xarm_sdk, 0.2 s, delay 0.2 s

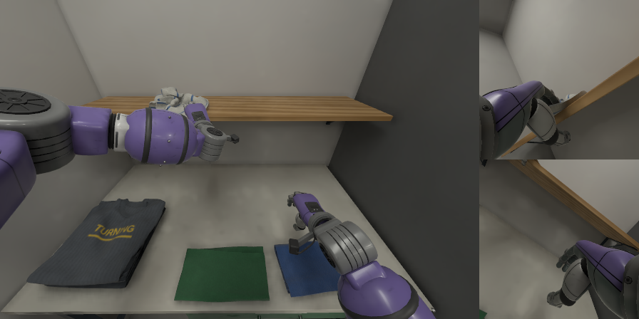R 413 -173 1023, 39 0 -92, 92 0 39, 53, tips 15 12 124, 21 81 125, 4 81 126, -13 82 122. L 656 154 1238, 76 36 -54, -49 -23 -84, 49, tips 15 -16 124, 21 -79 125, 4 -80 125, -13 -79 122. Base. Head 0 34. Camera 93 0 1452, 83 0 -56, 0 -100 0
right.set_servo_cartesian([413.1, -172.6, 1022.6, 157.3, -0.1, 90.1])
right.set_gripper_position(471)
right.move_thumb(14.7, 12.4, 124.2)
right.move_index(21.5, 80.5, 125.3)
right.move_middle(3.6, 80.7, 125.6)
right.move_ring(-12.8, 81.8, 121.9)
left.set_servo_cartesian([655.6, 154.1, 1238.2, -122.8, -0.1, -64.4])
left.set_gripper_position(430)
left.move_thumb(15.1, -15.6, 124.2)
left.move_index(21.3, -78.9, 125.3)
left.move_middle(4.0, -79.5, 125.4)
left.move_ring(-12.9, -78.6, 122.0)
base.move(0.0, 0.0, 0.0)
head.move(-0.1, 34.3)

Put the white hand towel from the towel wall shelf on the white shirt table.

right.set_servo_cartesian([413.1, -172.6, 1022.5, 157.3, -0.1, 90.1])
right.set_gripper_position(476)
right.move_thumb(14.8, 12.0, 124.2)
right.move_index(21.4, 80.3, 125.3)
right.move_middle(3.6, 80.6, 125.6)
right.move_ring(-12.8, 82.0, 121.9)
left.set_servo_cartesian([654.4, 154.0, 1241.3, -122.8, 0.0, -64.4])
left.set_gripper_position(383)
left.move_thumb(15.0, -18.2, 124.1)
left.move_index(21.4, -76.5, 125.3)
left.move_middle(3.9, -77.7, 125.3)
left.move_ring(-12.9, -75.3, 122.0)
head.move(-0.2, 34.3)
